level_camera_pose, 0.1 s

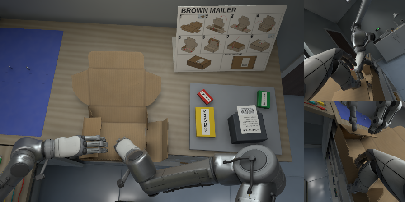R -96 998 112, 9 99 -11, -63 14 77, 62, tips 12 12 134, 25 91 135, 6 89 135, -11 86 131. L -193 888 122, 60 79 10, -78 61 -13, 47, tips 14 -20 134, 25 -83 135, 7 -84 135, -11 -85 131. Base. Camera 1882, 0 94 33, 100 0 0
R476750278509599489437514577062t500500500i500500500m500500500r500500500 L452722280560579510422561487047t500500500i500500500m500500500r500500500 B500500500

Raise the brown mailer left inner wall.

R477752277511598487438517576060t500502500i500498500 L450721281561579510422561487051t499504500i500497500m500498500r500498500
